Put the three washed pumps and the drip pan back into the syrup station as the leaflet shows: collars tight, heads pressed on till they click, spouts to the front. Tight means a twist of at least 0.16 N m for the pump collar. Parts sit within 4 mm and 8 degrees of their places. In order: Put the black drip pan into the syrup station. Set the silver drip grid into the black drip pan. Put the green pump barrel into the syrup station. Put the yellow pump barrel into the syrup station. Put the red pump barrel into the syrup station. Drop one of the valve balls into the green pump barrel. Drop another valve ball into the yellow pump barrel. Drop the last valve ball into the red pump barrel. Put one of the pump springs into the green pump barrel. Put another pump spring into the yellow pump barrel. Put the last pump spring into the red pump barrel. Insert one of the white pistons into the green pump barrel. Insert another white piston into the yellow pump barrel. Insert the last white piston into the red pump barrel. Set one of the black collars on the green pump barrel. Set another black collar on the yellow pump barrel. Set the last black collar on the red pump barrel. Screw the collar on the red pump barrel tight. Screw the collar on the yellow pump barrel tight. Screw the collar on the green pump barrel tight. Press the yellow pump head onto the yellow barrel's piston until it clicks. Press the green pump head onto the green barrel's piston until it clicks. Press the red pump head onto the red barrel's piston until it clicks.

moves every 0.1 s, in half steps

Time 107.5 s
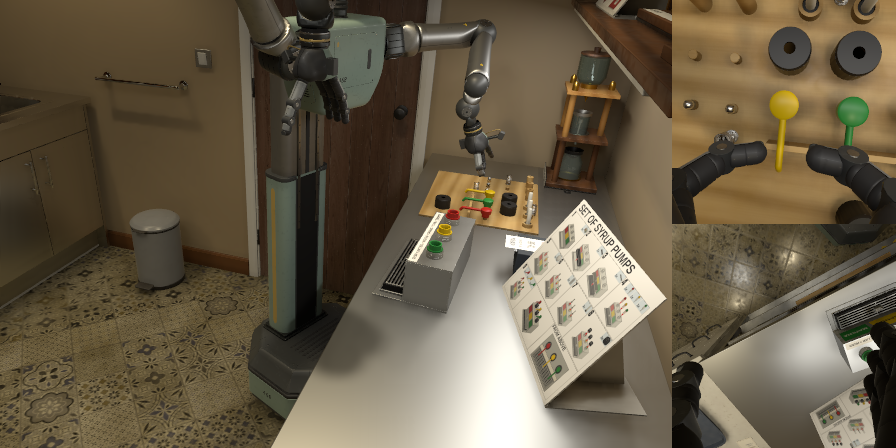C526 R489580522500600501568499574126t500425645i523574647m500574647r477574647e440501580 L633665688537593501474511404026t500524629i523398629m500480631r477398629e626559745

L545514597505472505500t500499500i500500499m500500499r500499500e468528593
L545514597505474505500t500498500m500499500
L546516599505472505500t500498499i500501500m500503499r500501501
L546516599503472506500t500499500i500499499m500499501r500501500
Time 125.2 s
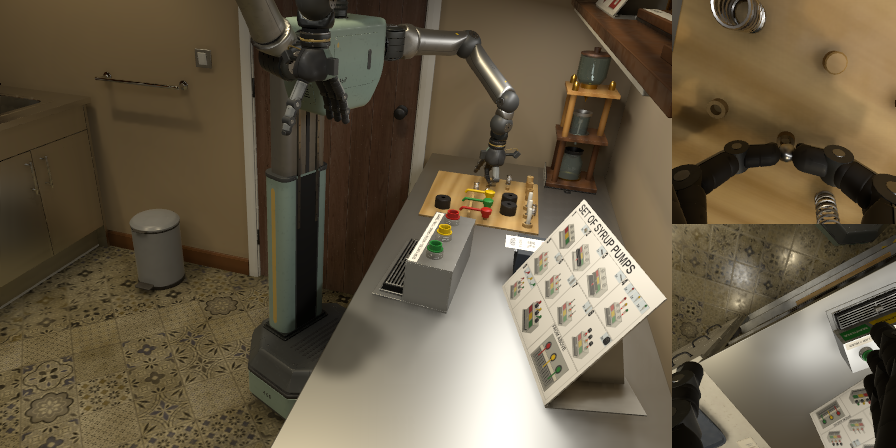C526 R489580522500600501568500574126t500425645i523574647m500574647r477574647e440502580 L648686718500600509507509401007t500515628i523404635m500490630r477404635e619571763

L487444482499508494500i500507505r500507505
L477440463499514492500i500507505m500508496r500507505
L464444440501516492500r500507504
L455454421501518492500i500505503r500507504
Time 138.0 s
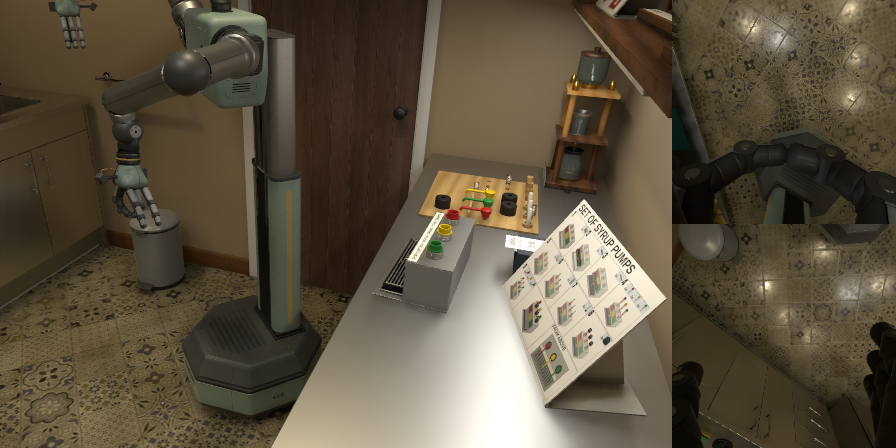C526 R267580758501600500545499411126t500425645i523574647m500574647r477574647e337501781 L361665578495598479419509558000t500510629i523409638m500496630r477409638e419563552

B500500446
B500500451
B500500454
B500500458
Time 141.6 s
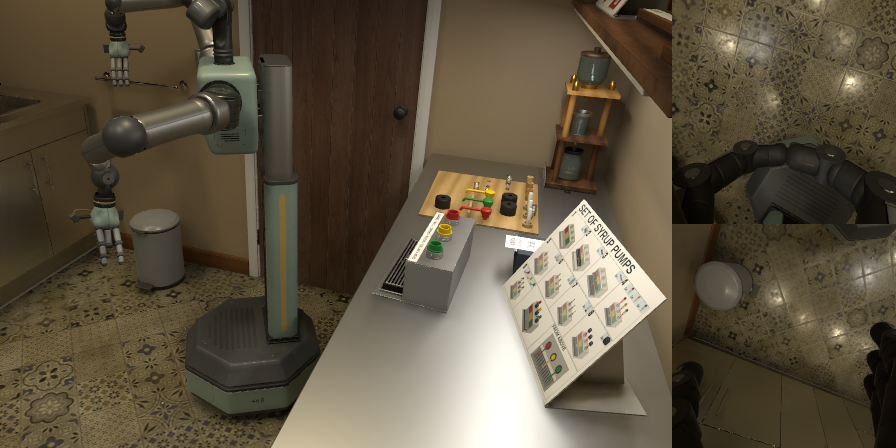C526 R290622798501600500519499402126t500425645i523574647m500574647r477574647e365542804 L331707599489598481438509578000t500510629i523409638m500496630r477409638e376603560

R502540500e496542499 L502540500e498542500
R504540499e496542499 L502542500e498544500
R504538499e496540497 L502540500e498542500
R502538500e496540497 L502536500e498540500
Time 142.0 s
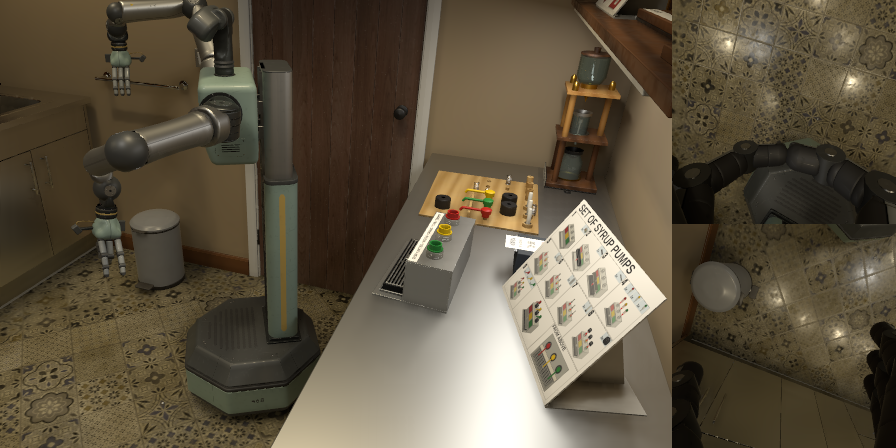C526 R290631798501600500519499402126t500425645i523574647m500574647r477574647e365551804 L331716599489598481438509578000t500510629i523409638m500496630r477409638e376612560

R502538500e496540497 L502538500e498540500
R502540500e496542499 L502540500e496542503
R502540500e496542499 L502540500e498542502
R504538499e496542497 L502540500e498542500
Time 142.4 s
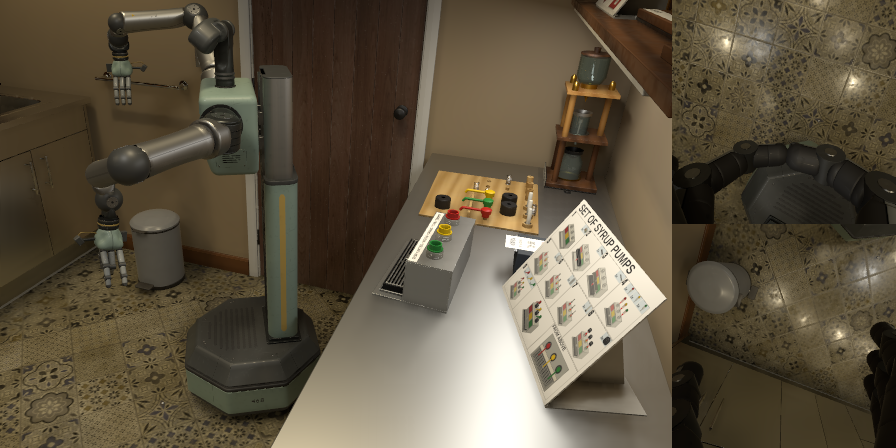C526 R290640798501600500519499402126t500425645i523574647m500574647r477574647e365560804 L331725599489598481438509578000t500510629i523409638m500496630r477409638e376621560

R504538499e496542497 L502540500e498542500
R502542500e496542499 L502542500e498544502
R502540500e496540499 L502540500e498542500
R502536500e496538497 L500536500e498538500
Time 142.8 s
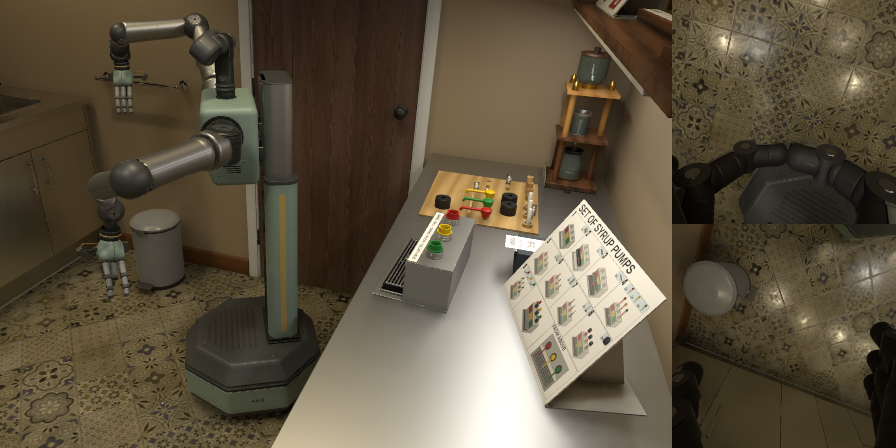C526 R290649798501600500519499402126t500425645i523574647m500574647r477574647e365569804 L331734599489598481438509578000t500510629i523409638m500496630r477409638e376631560

R502536500e496540497 L500538500e498538502
R502540500e496542499 L502540500e498542500
R502540500e496542499 L502540500e498542500
R502538500e497540496 L502538500e498540500
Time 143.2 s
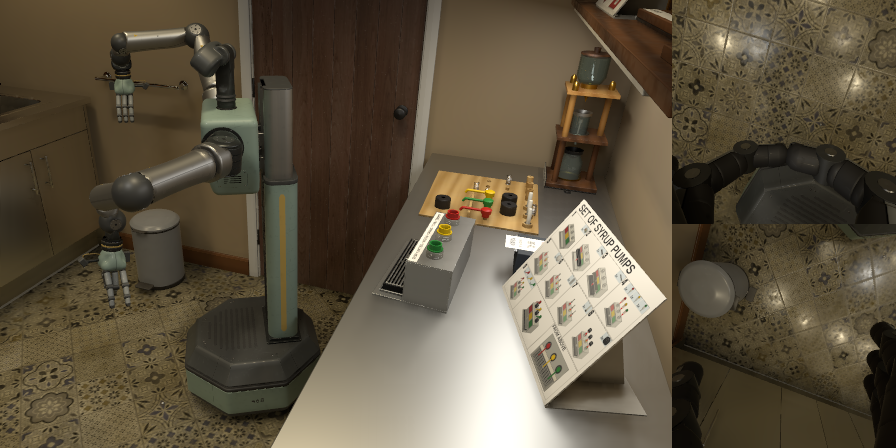C526 R290658798501600500519499402126t500425645i523574647m500574647r477574647e365578804 L331743599489598481438509578000t500510629i523409638m500496630r477409638e376639560

R504540499e497542496 L502540500e498542500
R502540500e496542499 L502542500e498544500
R502540500e496542499 L502542500e498544500
R502540500e496542499 L500540500e498542500
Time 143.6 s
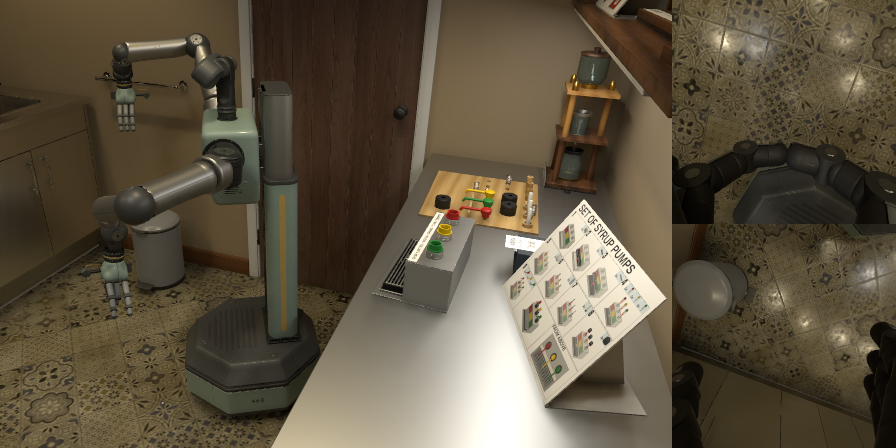C526 R290667798501600500519499402126t500425645i523574647m500574647r477574647e365587804 L331753599490598481438509578000t500510629i523409638m500496630r477409638e376649560

R502540500e496542499 L500538500e498540500
R502538500e496542499 L502538500e498542500
R502536500e497538496 L502536500e498540500
R502532500e497536494 L502532500e498536500
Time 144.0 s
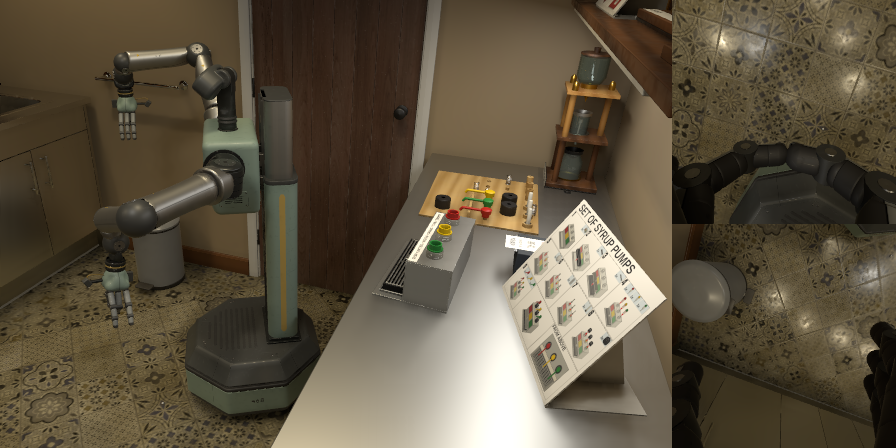C526 R290676798501600500519499402126t500425645i523574647m500574647r477574647e365596804 L331761599489598481438509578000t500510629i523409638m500496630r477409638e376657560

R504526499e497534492 L502526500e500534500
R502518500e497526494 L502520500e500526500
R502512500e497516496 L502514500e498516500
hold
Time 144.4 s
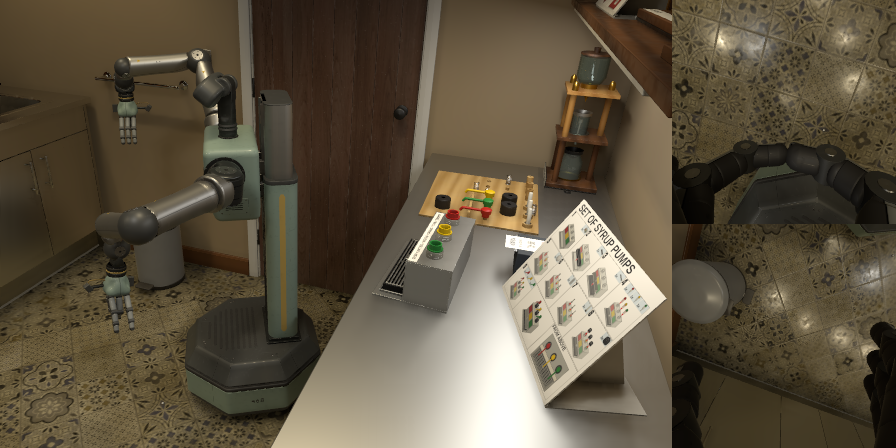C526 R290680798501600500519499402126t500425645i523574647m500574647r477574647e365601803 L331765599489598481438509578000t500510629i523409638m500496630r477409638e377663560

hold
R502500500
hold
hold
hold
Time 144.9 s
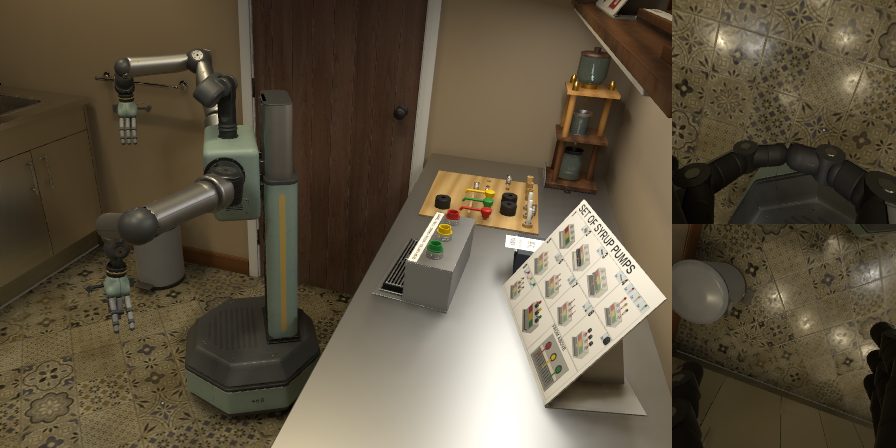C526 R290680798501600500519499402126t500425645i523574647m500574647r477574647e365601803 L331765599489598481438509578000t500510629i523409638m500496630r477409638e377663560

R502502500 L502504500
R502510500e496512499 L502510500e498514500
R502522500e497524496 L500522500e498524500
R502532500e497536496 L500534500e498536500
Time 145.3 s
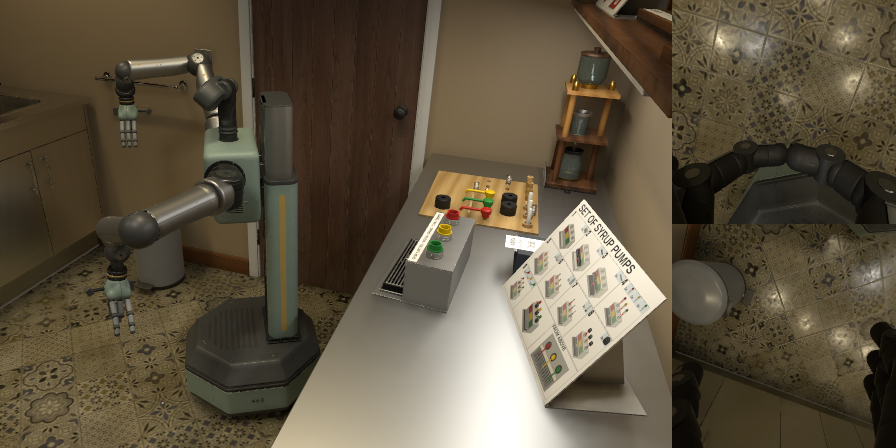C526 R290683798501600500519499402126t500425645i523574647m500574647r477574647e365604803 L331769599489598481438509578000t500510629i523409638m500496630r477409638e377666560

R502540500e496542499 L500540500e498542500
R502550500e496548503 L502550500e496548503
R502550500e497548504 L502552500e496548503
R502546500e496544501 L502546500e498546500
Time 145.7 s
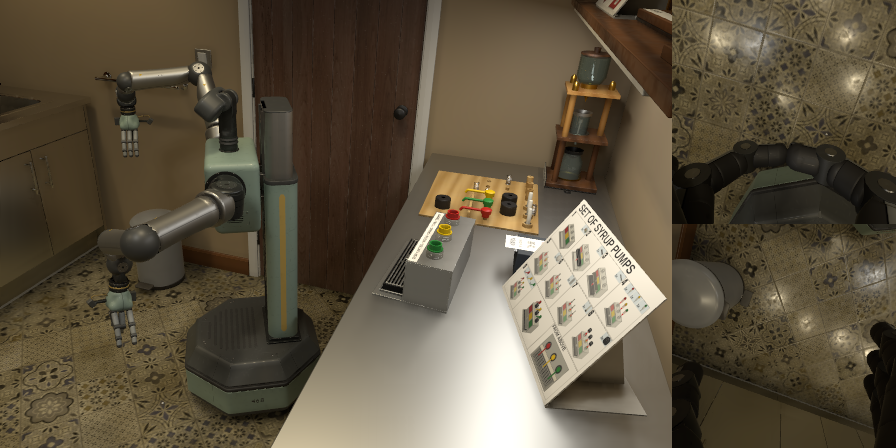C526 R290694798501600500519500402126t500425645i523574647m500574647r477574647e365614804 L331780599490598481438509578000t500510629i523409638m500496630r477409638e376675560

R502540500e496540499 L500540502e498542500
R502538500e496540501 L502540500e498542500
R502538500e496540501 L502538500e498540500
R502536500e497538496 L500534500e498536500
